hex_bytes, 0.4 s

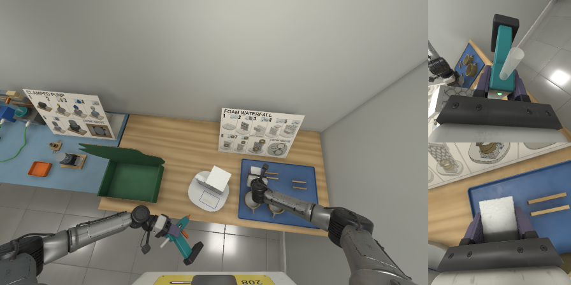R 230 919 165, 12 77 63, 98 0 -19, 54. L -172 814 -115, 82 39 -41, -54 75 -38, 32. Base. Head 0 69. Camera 982, 0 93 36, 100 0 0

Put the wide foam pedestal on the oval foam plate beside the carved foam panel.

76D8983E19E47F95B8760800800800800800800FF3800800800800800
